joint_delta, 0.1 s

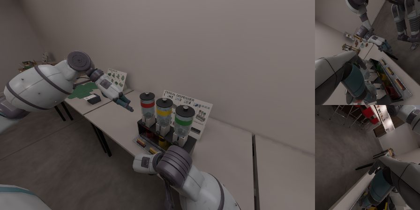R joints 49 13 -57 135 32 -89 -30, 413 176 163, 44 7 -90, -17 98 -1, 60, tips 21 3 153, 21 113 155, 9 54 92. L joints 40 75 2 118 117 -81 -80, 544 376 379, 43 -12 -90, 26 97 -1, 60, tips 21 -3 153, 21 -112 155, 9 -54 92. Torso joints 485. Base. Camera 193 35 689, 76 33 -56, 39 -92 0

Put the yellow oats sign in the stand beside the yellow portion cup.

R503499500501499497501499t500500500i500500500m500500500 L439488587490504459489501t500500500i500500500m500500500 T498 B500500500
